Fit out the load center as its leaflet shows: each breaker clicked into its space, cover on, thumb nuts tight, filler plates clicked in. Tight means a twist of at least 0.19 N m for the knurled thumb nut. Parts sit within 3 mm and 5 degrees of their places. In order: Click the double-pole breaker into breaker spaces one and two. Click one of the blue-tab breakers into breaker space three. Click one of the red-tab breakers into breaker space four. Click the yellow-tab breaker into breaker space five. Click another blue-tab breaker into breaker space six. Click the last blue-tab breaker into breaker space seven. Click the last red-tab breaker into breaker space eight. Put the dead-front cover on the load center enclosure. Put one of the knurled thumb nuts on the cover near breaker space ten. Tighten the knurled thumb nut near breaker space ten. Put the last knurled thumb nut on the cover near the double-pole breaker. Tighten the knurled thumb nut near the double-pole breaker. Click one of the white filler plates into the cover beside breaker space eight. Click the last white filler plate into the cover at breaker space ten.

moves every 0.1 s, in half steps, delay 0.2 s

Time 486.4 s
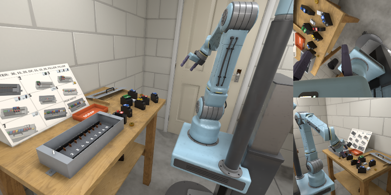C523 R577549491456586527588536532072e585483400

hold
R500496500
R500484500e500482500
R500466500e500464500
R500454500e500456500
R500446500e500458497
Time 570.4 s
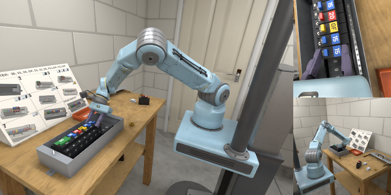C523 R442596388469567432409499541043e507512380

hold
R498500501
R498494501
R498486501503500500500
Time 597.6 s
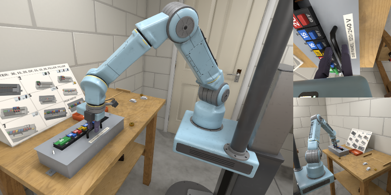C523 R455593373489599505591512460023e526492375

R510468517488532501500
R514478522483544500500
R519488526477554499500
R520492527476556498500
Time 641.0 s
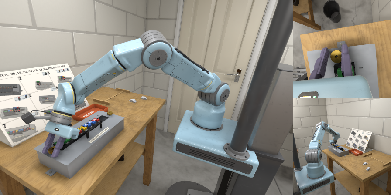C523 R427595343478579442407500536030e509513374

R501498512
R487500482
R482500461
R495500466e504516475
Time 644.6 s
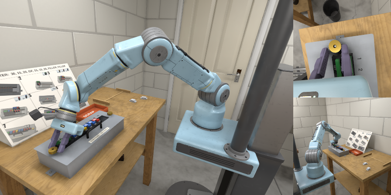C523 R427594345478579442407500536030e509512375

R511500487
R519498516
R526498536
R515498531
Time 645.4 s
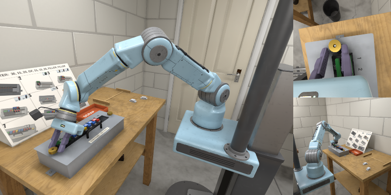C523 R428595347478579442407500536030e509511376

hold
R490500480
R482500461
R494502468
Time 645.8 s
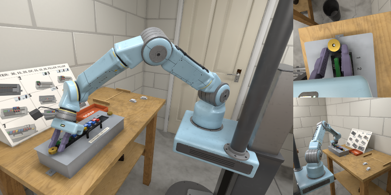C523 R427595346478579442407500536030e509512375

R511500487
R520496517e510482500
R522498533
R512498531
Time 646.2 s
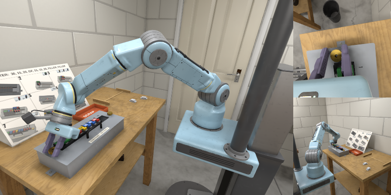C523 R427595343478579443407500536030e509513374

R498498514
R485500483
R483502463
R495500466
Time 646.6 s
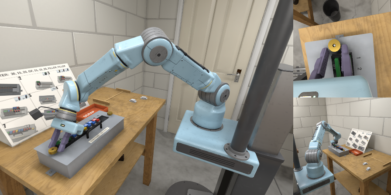C523 R427595346478579442407500536030e509512375

R511498487
R519498519
R523498535
R512498531
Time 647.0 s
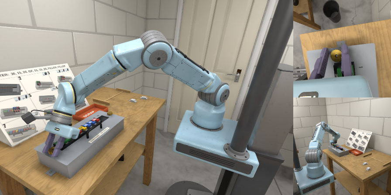C523 R427595343478579443407500536030e509513374

R495498511
R485500483
R482500466
R496502468
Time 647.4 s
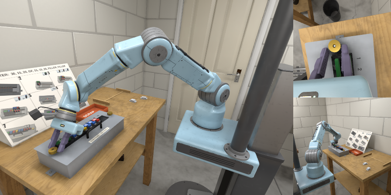C523 R427595345478579442407500536030e509512375

R511500487
R520498517
R522498536
R514498532
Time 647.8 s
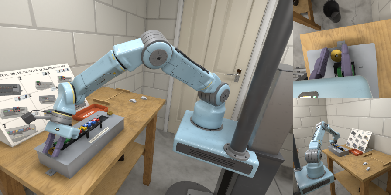C523 R427595343478579443407500536030e509512374

R498498511
R485498483
R481500464e496524478
R495502466e503514478
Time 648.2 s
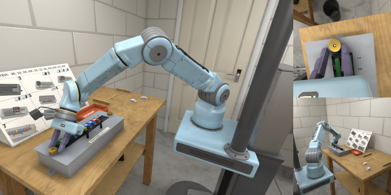C523 R427595346478579442407500536030e509512375

R511502487e507496490
R519498519e508482507
R522498536e507476517
R512498531
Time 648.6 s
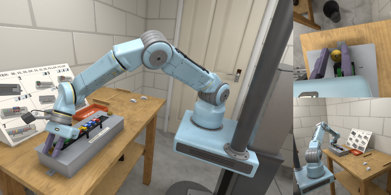C523 R427595343478579443407500536030e509513373

R497498512
R485500483
R482500466
R496500468
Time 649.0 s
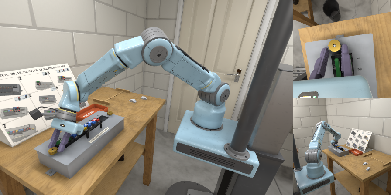C523 R427595345478579442407500536030e509512375

R512500489
R520500517
R522500533
R512500531
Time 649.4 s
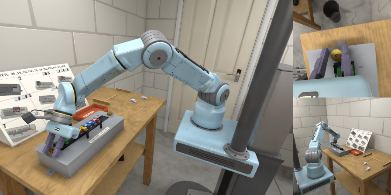C523 R427595343478579443407500536030e509512374

R497498512
R485498483
R482500466
R496502468
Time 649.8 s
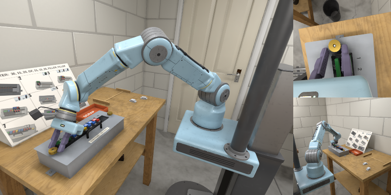C523 R427594345478579442407500536030e509512375

R512500489
R519498519
R522498533
R512498531
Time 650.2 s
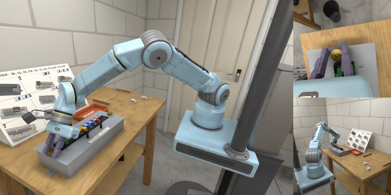C523 R427595343478579443407500536030e509512374

R498498514
hold
hold
hold
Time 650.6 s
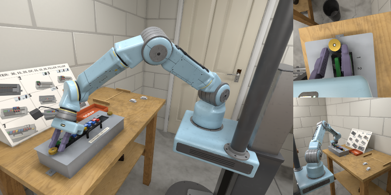C523 R428595347478579442407500536030e509511376

hold
R491500477
R485500459e498524474
R496502464
R511502487
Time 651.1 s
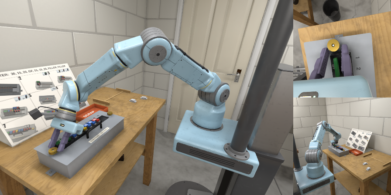C523 R427594344478579442407500535030e508514374

R519498519
R523500535
R512500531
R497498510
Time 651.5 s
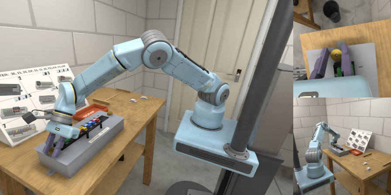C523 R428595344478579443407500536030e509511374

R485500483
R484500467
R498502470
R512500486
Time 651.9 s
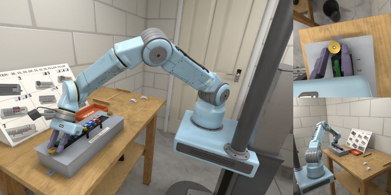C523 R427595344478579442407500536030e508514374

R519498516
R522498533
R513498528
R498498511
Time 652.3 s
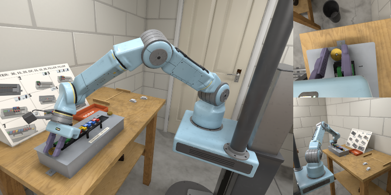C523 R428595344478579443407500536030e509511375

R487500485
R484500467
R495500469
R511500487
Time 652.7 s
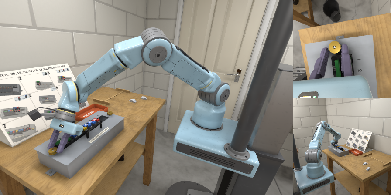C523 R427595344478579442407500536030e508514374

R517498517
R522500533
R514500532
R500498517
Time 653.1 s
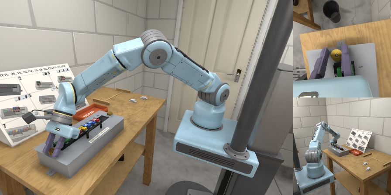C523 R427595344478579443407499536030e509511375

R489498488
R484500467e497522480
R496502468
R512500489
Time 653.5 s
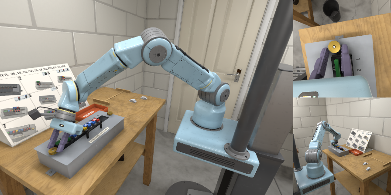C523 R427595344478579442407500536030e508514374

R517498517
R522500533
R515498534
R505498524
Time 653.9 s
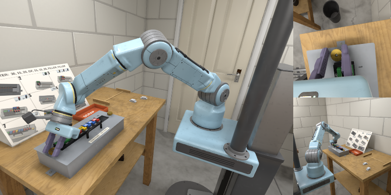C523 R427595343477578442407499536030e509512374

R498498511
hold
hold
hold
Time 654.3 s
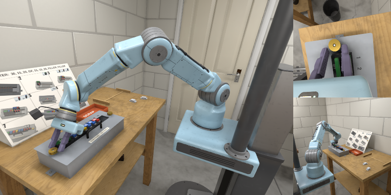C523 R428595347478579442407500536030e509512375

R496496488
R495492476500500500470
R497494482
hold
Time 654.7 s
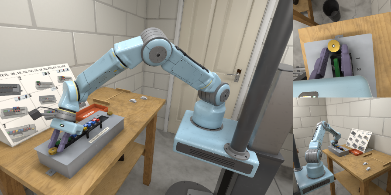C523 R427594345478579442407500535029e509512374

R498498497
R498498497498502501500
R497498500498514501500
R497498502498528501500
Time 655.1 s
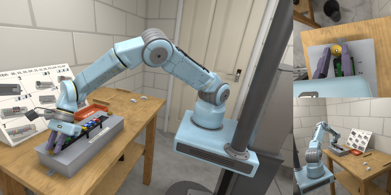C523 R428594344479579443406500535025e509512374

R498498504501544502500
R498498507500556500500
R499498508500560500500e545488450
R503498510500558500500
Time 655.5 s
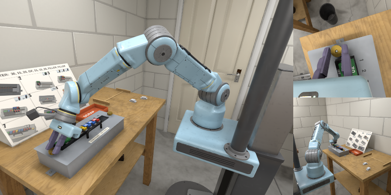C523 R427594344465579449417500556025e515509368

R501498509500552500500
R503498508500540500500
R502498506500528500500
R501498504500518500500
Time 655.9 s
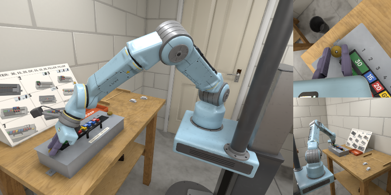C523 R428594346448579466445500584025e523508359

R498498504500510500500
hold
hold
R498500504500506500500
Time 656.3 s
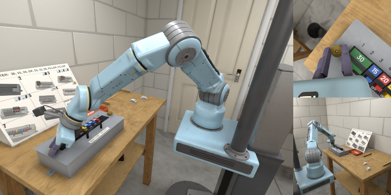C523 R428594346445579472455500589025e525508357

R498500504500512500500
R499500506500516500500
R499500506501516502500
R499500506501516502500
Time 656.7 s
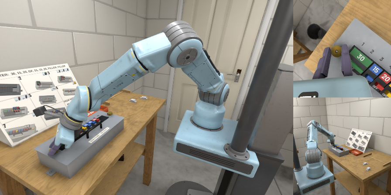C523 R428594346444579475460500592024e526509355

R499500506500514500500
R499500506500510500500
hold
hold
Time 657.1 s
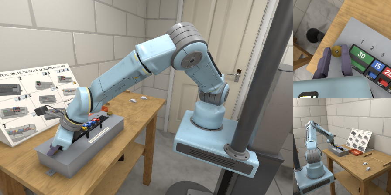C523 R428594346441579480469501595024e528510353

R500500500500500500500
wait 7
R500500500500500500514
R500500503500500500506
R498500504500502500500
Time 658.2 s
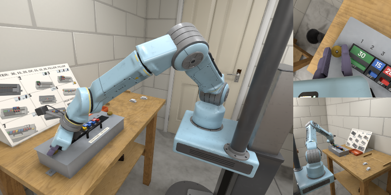C523 R428594346441578481469500595025e528510353

R500502503502502499500
hold
R499500498500488500500
R497500500500472500500
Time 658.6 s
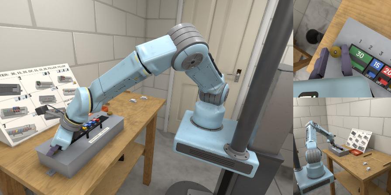C523 R428594347441579482470500595030e528510352

R494500499500452500500
R494500492500434500500
R493500490500422500500
R496498491499420498500e444516563
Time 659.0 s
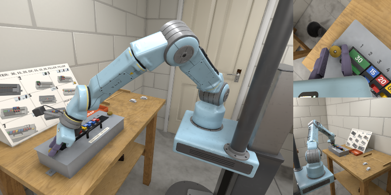C523 R427594346450579464441499581030e521508362

R497498492499430498500e451524551
R500500493499444498500e461524538
R501500494500464500500
R503500498500484500470
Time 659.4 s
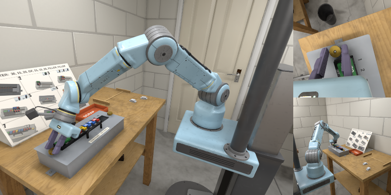C523 R427594344474579444409500541030e510511373

R505502496
hold
hold
hold
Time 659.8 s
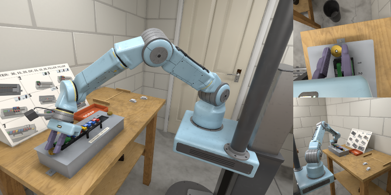C523 R427594344478579442406500535025e509512374

R498500501500510500500
R498500504500524500500
R499502506500540500500
R498502507500552500500
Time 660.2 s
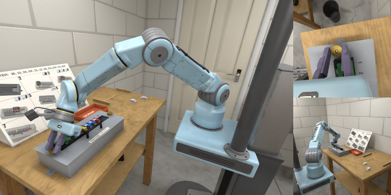C523 R427594344474579444409500541025e511511373

R500502507500554500500
R500500507500544500500
R500500507500532500500
R499500506500524500500
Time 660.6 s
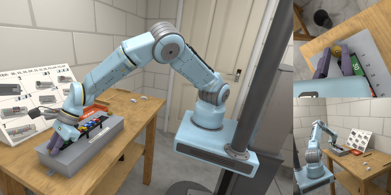C523 R428594345457579456428500570025e517507367

R498500504500514500500
hold
hold
R500500500500500500500
